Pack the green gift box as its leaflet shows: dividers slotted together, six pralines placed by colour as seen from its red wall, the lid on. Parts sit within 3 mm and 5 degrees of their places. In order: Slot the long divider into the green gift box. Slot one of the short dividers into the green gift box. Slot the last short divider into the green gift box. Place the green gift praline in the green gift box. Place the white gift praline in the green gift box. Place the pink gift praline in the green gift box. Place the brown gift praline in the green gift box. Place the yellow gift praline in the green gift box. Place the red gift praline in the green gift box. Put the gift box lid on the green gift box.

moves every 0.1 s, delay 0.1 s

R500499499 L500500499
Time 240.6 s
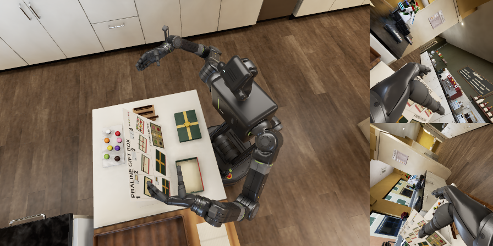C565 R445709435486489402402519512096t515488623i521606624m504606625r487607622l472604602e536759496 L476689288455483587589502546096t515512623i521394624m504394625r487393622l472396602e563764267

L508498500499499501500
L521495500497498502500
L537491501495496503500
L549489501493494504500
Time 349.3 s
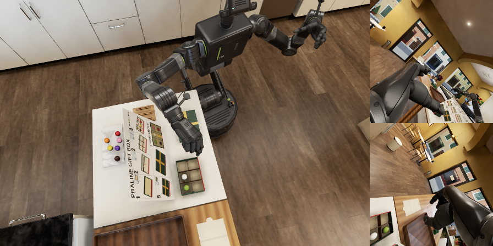C565 R501690313500586448580469448023t515521624i515573626m506544574r490541565l479539559e450702401 L636679446416495447447525581096t515512623i521394624m504394625r487393622l472396602e667764515

B496498496
B486494485
B471488470
B458483456
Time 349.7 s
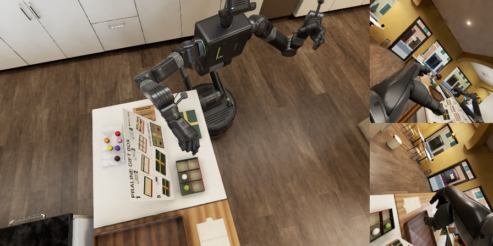C565 R494690315498586449578470446023t515521624i515573626m506544574r490541565l479539559e446702404 L633680445414494449449524583096t515512623i521394624m504394625r487393622l472396602e665764515

B449480448
B447480446
B451481450
B462485460
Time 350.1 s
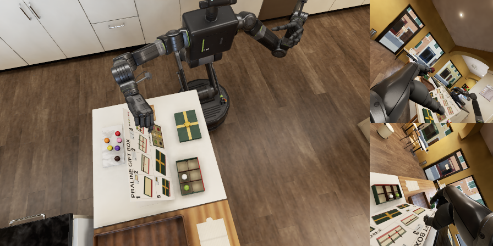C565 R449690342491586449569468435023t515521624i515573626m506544574r490541565l479539559e419702433 L605679450408495462462525589096t515512623i521394624m504394625r487393622l472396602e651764512

R506500497500500501500 B477491477
B492494491
B500489498
B502477499
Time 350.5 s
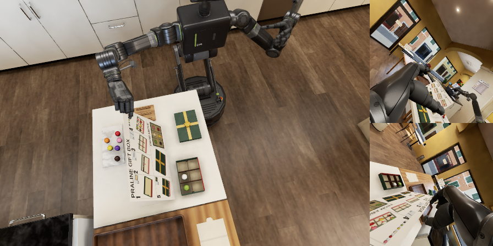C565 R434689353488585449565469431023t515521624i515573626m506544574r490541565l479539559e405702450 L596679452406494468467525591096t515512623i521394624m504394625r487393622l472396602e642764511

B501462497
B501450496
B500444495
B500443495
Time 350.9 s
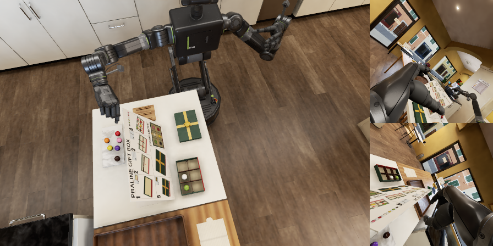C565 R416690349487585450565469430023t515521624i515573626m506544574r490541565l479539559e391702447 L579679446405495469468525591096t515512623i521394624m504394625r487393622l472396602e629764506

R504498501 B501446495
B501453496
B501463497
B500476498
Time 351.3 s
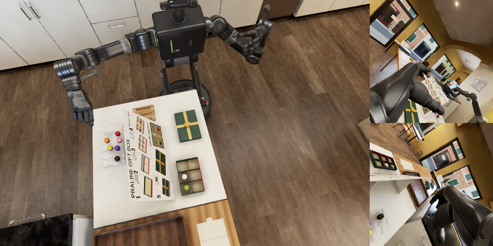C565 R392690344487586450564469429023t515521624i515573626m506544574r490541565l479539559e368702443 L557679439405495470469525592096t515512623i521394624m504394625r487393622l472396602e607764499

hold
hold
hold
hold
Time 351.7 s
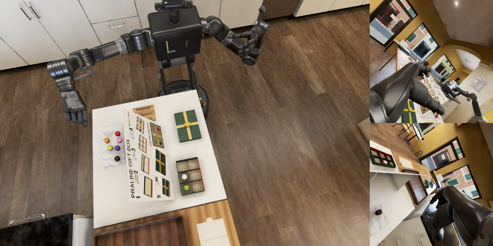C565 R389689344486585450564469429023t515521624i515573626m506544574r490541565l479539559e362702442 L554679439405494470469525592096t515512623i521394624m504394625r487393622l472396602e601765498

hold
hold
hold
hold
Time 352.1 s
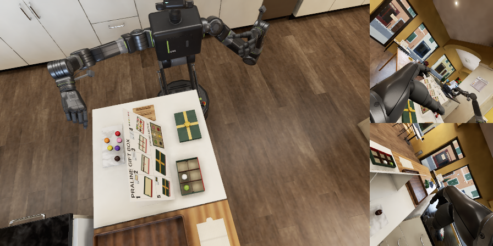C565 R388690344486586450564469429023t515521624i515573626m506544574r490541565l479539559e362702443 L553679438405495470470525592096t515512623i521394624m504394625r487393622l472396602e601764497

hold
hold
hold
R501500501500499500500
R505505502501496502500
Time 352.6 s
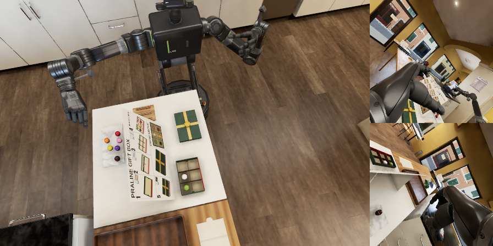C565 R389690344486586450564469429023t515521624i515573626m506544574r490541565l479539559e362702443 L553679439405495470470525592096t515512623i521394624m504394625r487393622l472396602e601764498

R509513504501492504500
R512529506502487507500
R512544508502484508500
R511554510503484507500
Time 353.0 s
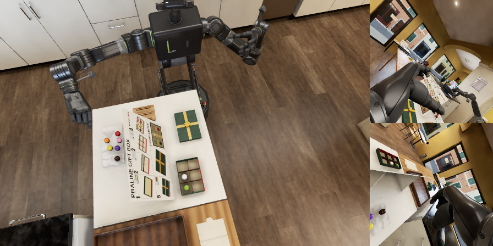C565 R391695345487586450571473435023t515521624i515573626m506544574r490541565l479539559e361704443 L553679439405495470470525592096t515512623i521394624m504394625r487393622l472396602e601764498

R509556511504485506500
R508555511506487504500
R508555511508488503500
R507555510511488501500e497508504
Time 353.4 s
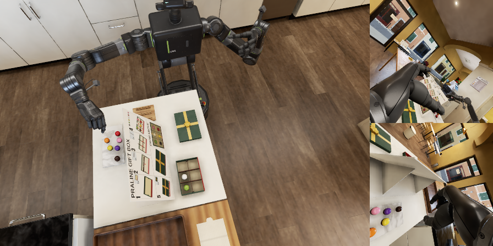C565 R395716349489587452585483450023t515521624i515573626m506544574r490541565l479539559e357711448 L553679439405495470470525592096t515512623i521394624m504394625r487393622l472396602e601764498

R506555509513488501500
R504554508515488499500
R505553508516488499500
R503551506516488497500
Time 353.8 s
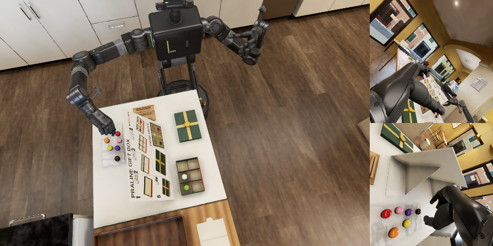C565 R397738353494593465592491462023t515521624i515573626m506544574r490541565l479539559e357714447 L553679439405495470470525592096t515512623i521394624m504394625r487393622l472396602e601764498

R504548505516488497500
R502541504514490497500
R502530503511493498500
R501517502506496499500
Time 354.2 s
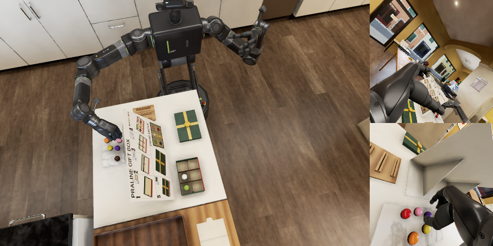C565 R399757355502599484596494474023t515521624i515573626m506544574r490541565l479539559e362719441 L553679439405495470470525592096t515512623i521394624m504394625r487393622l472396602e601764498

hold
hold
hold
R500498501
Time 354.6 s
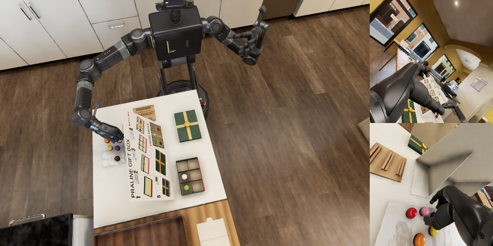C565 R399761356503599490597495478023t515521624i515573626m506544574r490541565l479539559e364720438 L553679439405495470470525592096t515512623i521394624m504394625r487393622l472396602e601764497

R500499501
R500505500
R500512499
R500516500e500502500
R500514501
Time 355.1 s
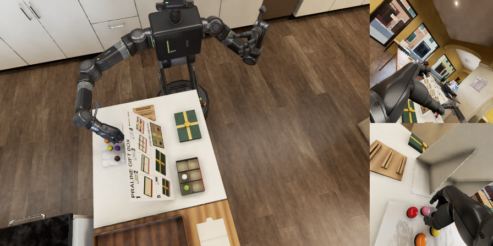C565 R399764355503599490597495477023t515521624i515573626m506544574r490541565l479539559e364721438 L553679439405495470470525592096t515512623i521394624m504394625r487393622l472396602e601764498

R500508501
hold
hold
hold
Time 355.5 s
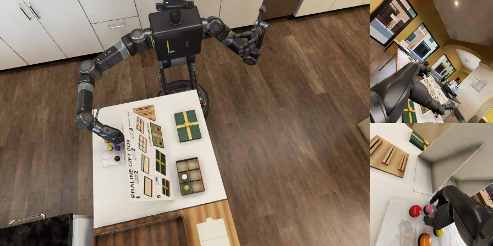C565 R399768355503599490597495477023t515521624i515573626m506544574r490541565l479539559e364721438 L553679439405495470470525592096t515512623i521394624m504394625r487393622l472396602e601764497

Rt500503500i500496500
Rt500505500i500494500
hold
Rt500504500i500494499
Rt500504500i500494499
Ri500494500
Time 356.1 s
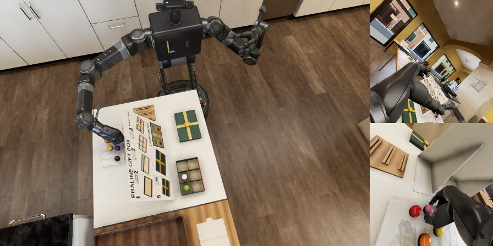C565 R399768355503599490597495477015t515526624i515567626m506544574r490541565l479539559e364721438 L553679439405495470470525592096t515512623i521394624m504394625r487393622l472396602e601764497

Rt500502500i500498500
Rt501506498i501494498m500499498r500500498l500500498
R500498501m500500497r500500497
R500493501t501509498i501492498l500500497
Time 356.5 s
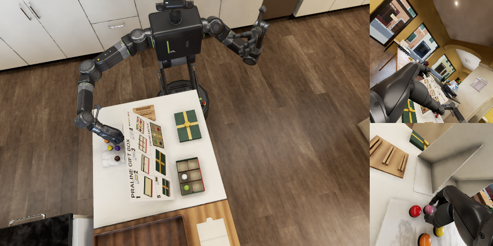C565 R399768355503599490597495477014t515526624i515565626m506544574r490541565l479539559e364721438 L553679439405495470470525592096t515512623i521394624m504394625r487393622l472396602e601764497

R500486501500501500500m500500497r500500497
R501476501499502500500t500508499m500500497r499500497l501500498
R501468501498503500500i501492498m500500497l501501498
R503462500494508501500m500500497r500500497l500501498
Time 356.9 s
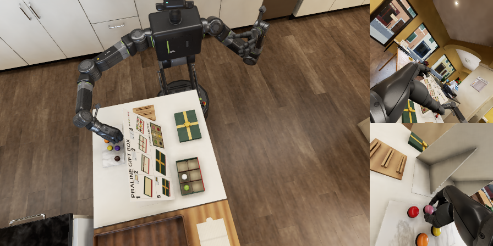C565 R399764355503599489597495476012t515527624i515564625m506544570r490541561l479539556e363720439 L553679438405495470470525592096t515512623i521394624m504394625r487393622l472396602e601764497

R504459499490513501500
R505457498488517501500m500500497r500501498l500500498
R505457498487517500500
R506457497487517499500
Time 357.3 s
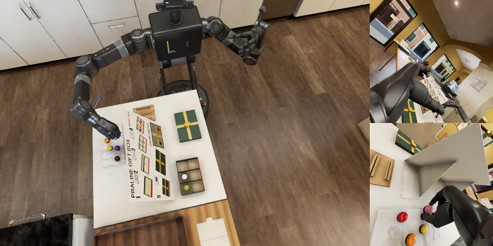C565 R400749354500598479593492463012t515527624i515564625m506544567r490541559l479540554e359717444 L553679439405495470470525592096t515512623i521394624m504394625r487393622l472396602e601764497

R506457496487517498500r500501499l500501499e492490513
R507456495488518497500
R506456496488518496500
R506454496489518494500
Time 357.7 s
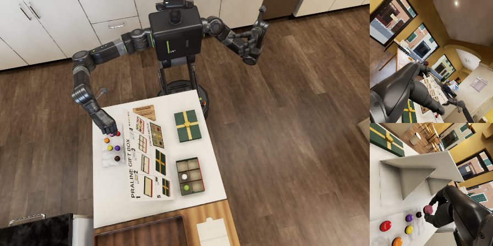C565 R402733352495593464582483445012t515527624i515564625m506544565r490542557l478541552e356714449 L553679439405495470470525592096t515512623i521394624m504394625r487393622l472396602e601764497

R505453495490517493500
R506452494491518492500
R506451494492518492500
R506450494494518491500
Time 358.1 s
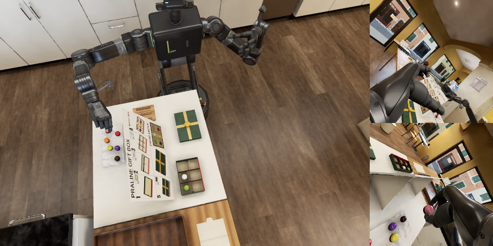C565 R403716349493588453565469431012t515527624i515564625m506544565r490542557l478541552e356711449 L553679439405495470470525592096t515512623i521394624m504394625r487393622l472396602e601764497

R504448493496518490500
R503448493497519490500e515480483
R501449493497518490500e515477484
R499458495498515492500e513481487
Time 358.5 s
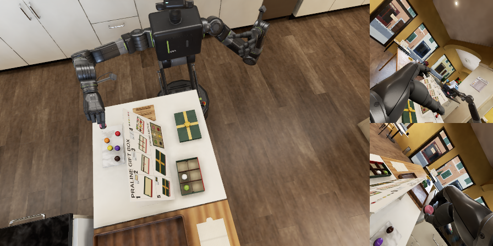C565 R405697346493586450543457420012t515527624i515564625m506544565r490542557l478541552e360706444 L553679439405495470470525592096t515512623i521394624m504394625r487393622l472396602e601764497

R495469496498512494500
R495482498499507496500
hold
hold
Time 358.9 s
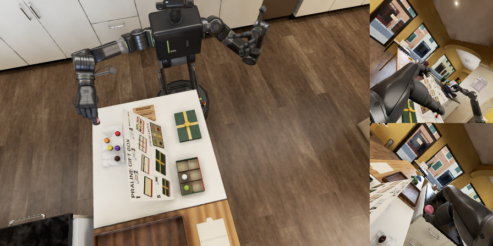C565 R404684344492586449525452416012t515527624i515564625m506544565r490542557l478541552e364701440 L553679439405494470470525592096t515512623i521394624m504394625r487393622l472396602e601764498

hold
hold
B500504499
B500514498
R502498502500501501500 B500530496
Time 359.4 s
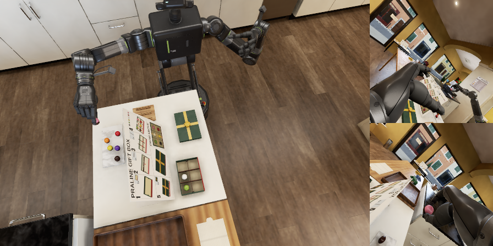C565 R404684344492586449524452416012t515527624i515564625m506544565r490542557l478541552e365700440 L553679439405495470470525592096t515512623i521394624m504394625r487393622l472396602e601764498

B499544494
B499553492
B499558492
B499557492
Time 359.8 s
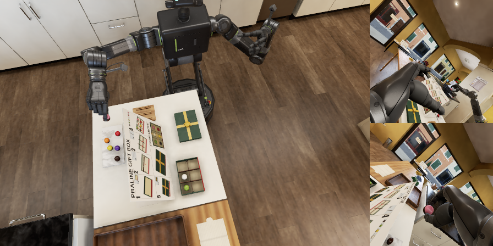C565 R417684349491586449523452415012t515527624i515564625m506544565r490542557l478541552e379700445 L568679441404494471471525592096t515512623i521394624m504394625r487393622l472396602e616765500

B499548493
B500537494
B500522497
B503509502
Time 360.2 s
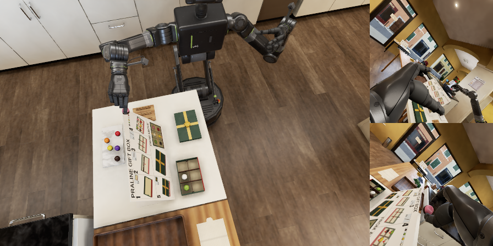C565 R435683356489586450521452415012t515527624i515564625m506544565r490542557l478541552e398700452 L588679444404494474473525593096t515512623i521394624m504394625r487393622l472396602e636764501

B511507515
B524515531
B536525548
B544532559
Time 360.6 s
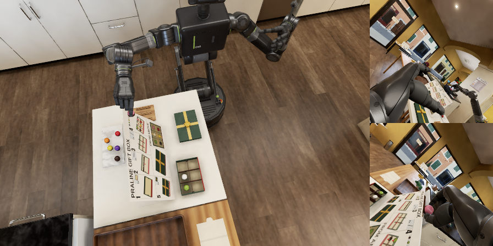C565 R443684351492586449524452416012t515527624i515564625m506544565r490542557l478541552e406700445 L592678445405495470470526592096t515512623i521394624m504394625r487393622l472396602e642764502

B547534564
R501498501500500500500 B545533561
B540529553
B530521540
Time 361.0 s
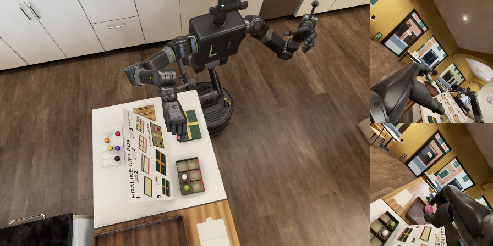C565 R495684323500586449539453421012t515527624i515564625m506544565r490542557l478541552e438700411 L626680442412494454454524585096t515512623i521394624m504394625r487393622l472396602e661764509

B517511523
hold
hold
hold
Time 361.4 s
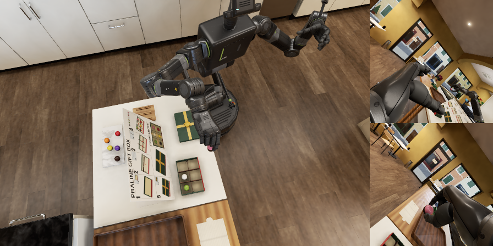C565 R518684315504586449545453424012t515527624i515564625m506544565r490542557l478541552e454700398 L639680444415494447447525581096t515512623i521394624m504394625r487393622l472396602e669764513

hold
hold
hold
hold
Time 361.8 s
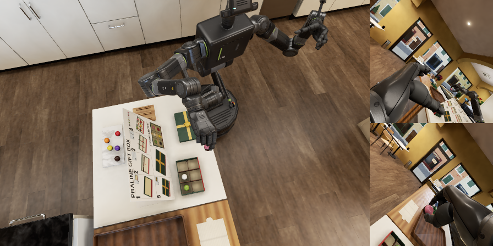C565 R516684316505586449545452424012t515527624i515564625m506544565r490542557l478541552e454700398 L637679444415495447448525581096t515512623i521394624m504394625r487393622l472396602e668764513

hold
hold
hold
hold
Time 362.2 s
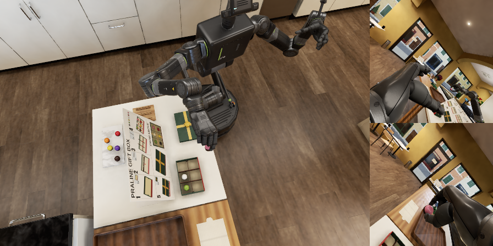C565 R516684316505586449545452424012t515527624i515564625m506544565r490542557l478541552e454700398 L637679444415495447448525581096t515512623i521394624m504394625r487393622l472396602e669764513

R495496498500505498500
R489496495500510495500
R482510492500515492500
R479529492500517491500
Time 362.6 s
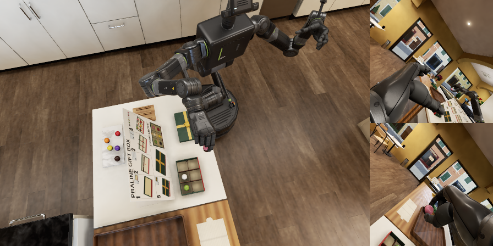C565 R514683314504586449536451421012t515527624i515564625m506544565r490542557l478541552e454700398 L637679444415495447448525581096t515512623i521394624m504394625r487393622l472396602e669764513

R479543494500519492500
R480547497500519492500
R481549501501519492500
R480552504502519492500
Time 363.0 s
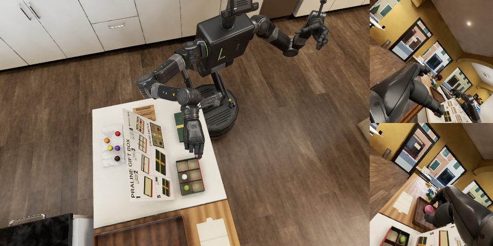C565 R506699312501586448511448415012t515527624i515564625m506544565r490542557l478541552e449707401 L637679444415495447448525581096t515512623i521394624m504394625r487393622l472396602e669764513

R481553506504518493500
R481554506507518493500e492508507
R483552505510518494500
R484550505512517495500
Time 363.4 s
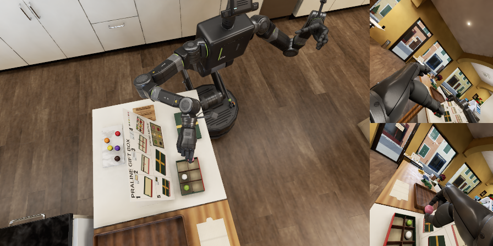C565 R498720314498589454485454412012t515527624i515564625m506544565r490542557l478541552e444712405 L637679444415495447448525581096t515512623i521394624m504394625r487393622l472396602e669764513

R486547505513516497500
R487544505514515498500
R488542504515515499500
R489541504516515499500
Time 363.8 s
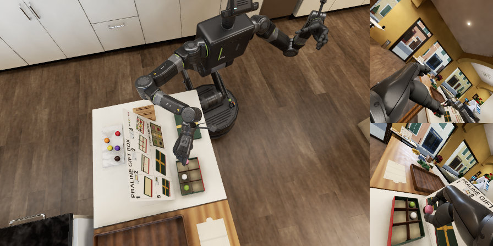C565 R493738316494595471465470411012t515527624i515564625m506544565r490542557l478541552e445714404 L637679444415495447448525581096t515512623i521394624m504394625r487393622l472396602e668764513

R490541503516515500500
R492539503516514500500e515502487
R494533501513512500500
R496524501510510500500
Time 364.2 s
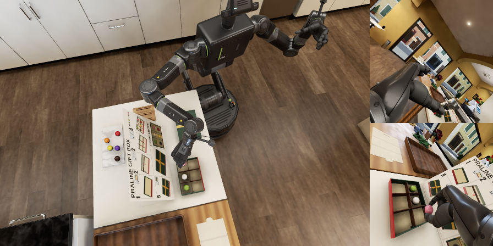C565 R489754317491599493448489415012t515527624i515564625m506544565r490542557l478541552e450716399 L637679444415495447448525581096t515512623i521394624m504394625r487393622l472396602e668764513

R498514501506506501500
R500505501
hold
hold
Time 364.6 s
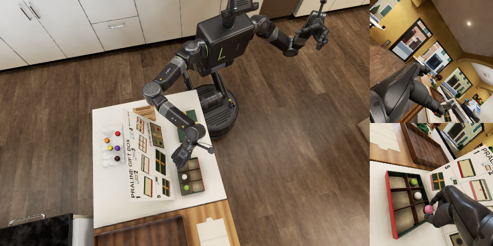C565 R488760318490599501442494419012t515527624i515564625m506544565r490542557l478541552e454717396 L637679444415495447448525581096t515512623i521394624m504394625r487393622l472396602e668764513

R501507501
R501515501t499508498
R501520501
R501518500
R501514500
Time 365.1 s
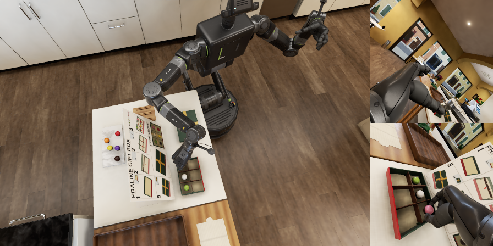C565 R488764318489599501442494419012t514527624i515564625m506544565r490542557l478541552e454718396 L637679444415495447448525581096t515512623i521394624m504394625r487393622l472396602e668764513

R500510501
R500504501
hold
R500500501
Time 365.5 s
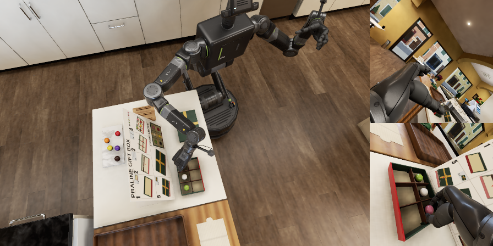C565 R488769317490599500442494419012t514528624i515564625m506544565r490542557l478541552e454720396 L637679444415495447448525581096t515512623i521394624m504394625r487393622l472396602e668764513

hold
Rt502508498
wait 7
Rt502507499i501493499
R500499501t501503499i500497499
R500498501t500499500i500500499
R500497501i500501500
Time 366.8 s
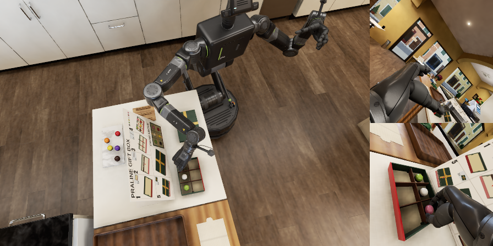C565 R488769318490599500442494419012t514528624i515565626m506544565r490542557l478541552e454720396 L637679444415495447448525581096t515512623i521394624m504394625r487393622l472396602e668764513

R500496501t500498500i500501500
R500496501t500498500i500502500
R500495501t500497500i500502500
R500493501t500497500
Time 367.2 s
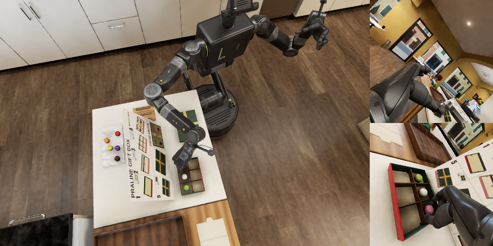C565 R488768318490599501442494419016t514526624i515567625m506544565r490542557l478541552e454720396 L637679444415495447448525581096t515512623i521394624m504394625r487393622l472396602e668764513

R500487501t500498500
R500479501499499500500i500501500m500500501r500500501l500500501
R500468501496496499500t501500500i500501500m500499505r500500502l500500503
R500457501492493499500m500500506r500498506
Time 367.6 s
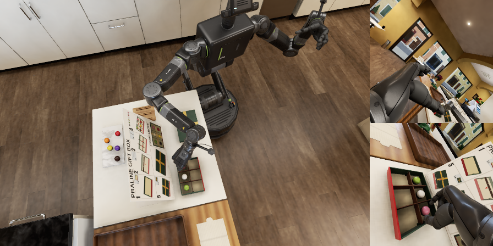C565 R488763318490599500443494418018t514523624i515569626m506544566r490542558l478541553e454719397 L637679444415495447448525581096t515512623i521394624m504394625r487393622l472396602e668764513

R500448500488490499500m500500503l501498505e484487513
R501442498486488499500m500500502r500500504
R501439497485486500500m500500502r500500502
R501437495485485500500r500500502l500500502
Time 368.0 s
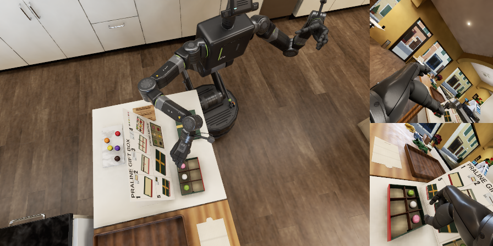C565 R489744316492598483454482413019t515523624i515570626m506543570r490541564l479539558e449714400 L637679444415495447448525581096t515512623i521394624m504394625r487393622l472396602e669764513

R501438494487485501500m500500502
R500438492489486502500m500500502r500500502
R500437490491486503500m500500502
R500438489492487504500e505486496
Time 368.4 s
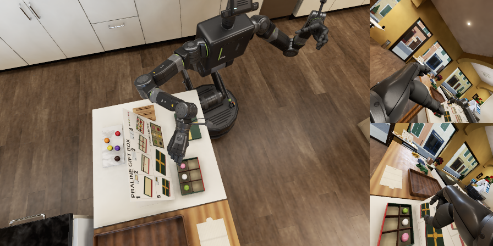C565 R489720313496594466472466410018t515523624i515570626m507543573r490540566l479539559e445712404 L637679444415495447448525581096t515512623i521394624m504394625r487393622l472396602e669764513

R500439486495487505500e511483491
R498441484497487505500e518479488
R496450482499489504500e519482487
R495464483499492504500e517485489
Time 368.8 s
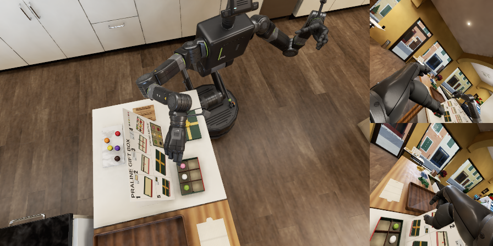C565 R489697307497592461489460409019t515523624i515570626m507543574r490540566l479539559e449706401 L637679444415495447448525581096t515512623i521394624m504394625r487393622l472396602e668764513

R496479488499495503500e510490495
hold
hold
hold
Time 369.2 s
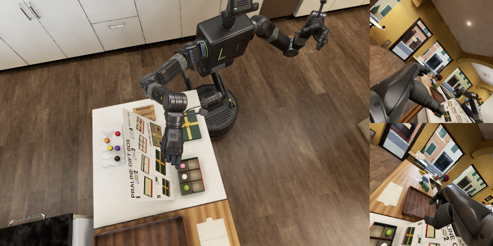C565 R487691303496592460496460408019t515523624i515570626m507543574r490540566l479539559e454701398 L637679444415495447448525581096t515512623i521394624m504394625r487393622l472396602e669764513

hold
B497498497
B486494487
B471487472
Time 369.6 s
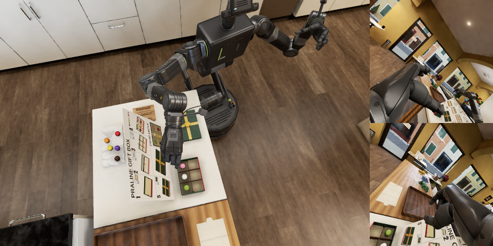C565 R486691303496591460496460409019t515523624i515570626m507543574r490540566l479539559e453701399 L637680444415494448448525582096t515512623i521394624m504394625r487393622l472396602e669764513

B458482460
B450478452
B448478450
B452479453
